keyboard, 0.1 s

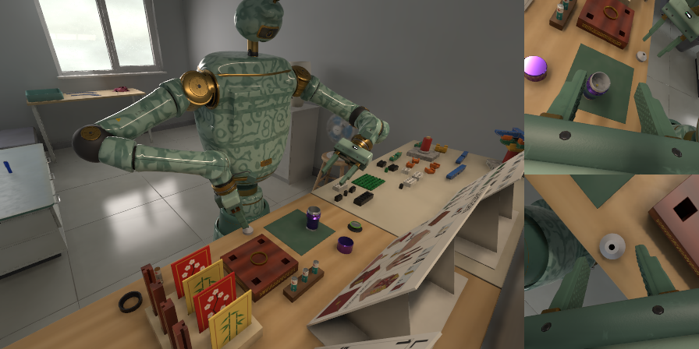R -58 477 642, 35 93 8, 23 0 -97, 53. L 227 349 696, -68 56 -48, -69 -24 68, 56. Base. Camera 533, 0 45 89, 100 -1 0

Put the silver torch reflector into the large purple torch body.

L> d7 r6 s1 k3 e2 j2 x2
